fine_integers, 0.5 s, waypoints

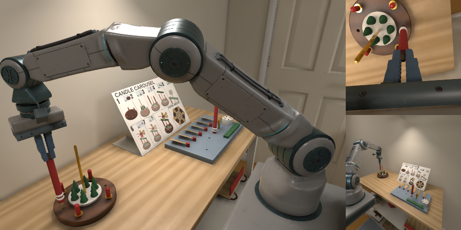R 610 336 219, 0 0 -100, 19 98 0, 7. Base. Camera 58 556 544, 51 -76 -40, -83 -56 -1
60987,33618,21894,3060,31225,-35,672,0,0,0

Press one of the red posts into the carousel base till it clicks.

60890,33560,20103,3062,31223,-37,8,-6,0,3
